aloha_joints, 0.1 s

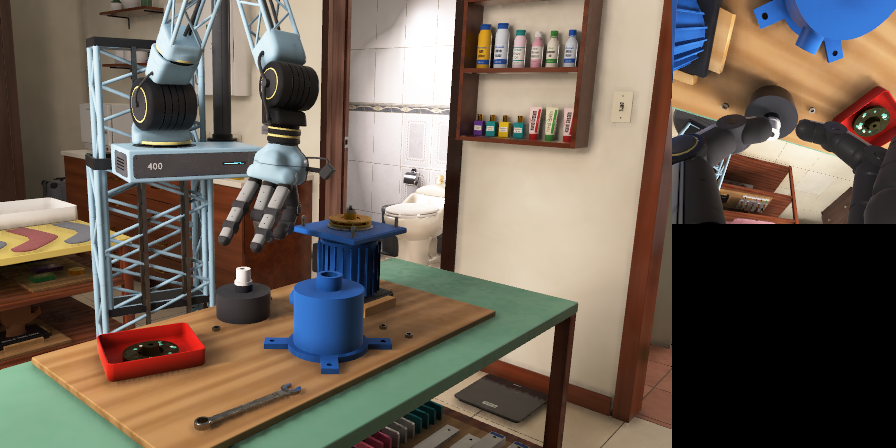R joints -11 34 -7 110 -3 38 59, 674 29 977, -2 -10 -100, 62 -78 7, 23, tips 0 -24 158, 30 124 158, 0 22 160, -30 124 157. Torso joints 565. Base. Camera 1687 -441 1240, -84 50 -21, 51 86 2
[-0.186, 0.589, -0.121, 1.918, -0.046, 0.664, 1.026, 0.15, 0.000, -0.024, 0.158, 0.030, 0.124, 0.158, 0.000, 0.022, 0.160, -0.030, 0.124, 0.157, 0.565, 0.000, 0.000, 0.000]

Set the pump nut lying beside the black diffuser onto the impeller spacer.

[-0.207, 0.641, -0.196, 1.902, 0.017, 0.664, 1.207, 0.15, 0.000, -0.025, 0.158, 0.030, 0.124, 0.157, 0.000, 0.021, 0.160, -0.030, 0.124, 0.158, 0.565, 0.000, 0.000, 0.000]
